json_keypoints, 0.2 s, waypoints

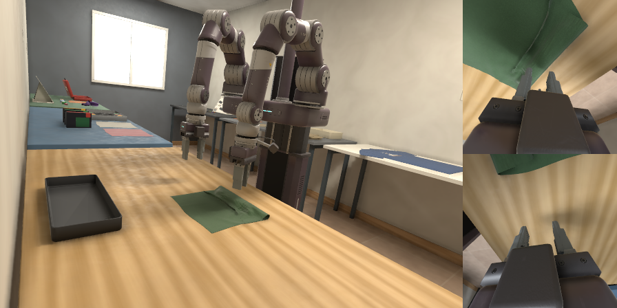R 398 -62 902, 1 2 -100, 97 -23 1, 50. L 399 177 869, 1 0 -100, -97 -26 -1, 32. Base. Camera 1053 687 1145, -74 -64 -22, -67 74 12
{"right": {"points": [396.3, -64.4, 1021.5, 363.5, -54.5, 901.2, 432.0, -70.4, 901.8]}, "left": {"points": [397.9, 176.4, 989.0, 373.2, 170.1, 868.9, 423.8, 183.6, 869.2]}, "base": [0.0, 0.0, 0.000]}

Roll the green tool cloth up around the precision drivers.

{"right": {"points": [379.4, -130.2, 1029.8, 346.3, -121.4, 909.5, 414.7, -137.3, 910.0]}, "left": {"points": [377.0, 156.6, 989.2, 354.1, 145.3, 869.1, 400.8, 169.0, 869.3]}, "base": [-0.2, 0.1, 0.000]}
